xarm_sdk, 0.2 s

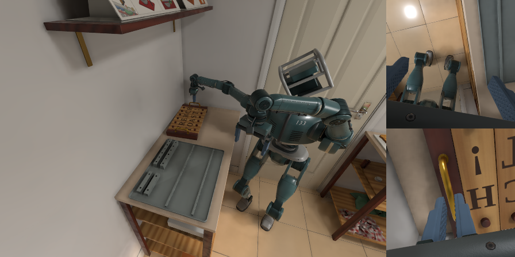R 0 -805 100, 0 0 -100, 87 49 0, 13. L 480 -34 359, 0 0 -100, 0 -100 0, 110. Base. Camera 1024 170 854, -57 -56 -60, -69 72 -1
right.set_servo_cartesian([-0.2, -805.3, 99.8, -179.9, -0.1, 119.6])
right.set_gripper_position(98)
left.set_servo_cartesian([479.6, -33.8, 359.3, 180.0, 0.0, 0.1])
left.set_gripper_position(850)
base.move(0.0, 0.0, 0.0)

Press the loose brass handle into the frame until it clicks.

right.set_servo_cartesian([-0.6, -804.4, 99.7, -180.0, -0.2, 119.6])
left.set_servo_cartesian([479.6, -33.9, 359.3, 180.0, 0.0, 0.1])
base.move(0.2, 0.1, 0.0)
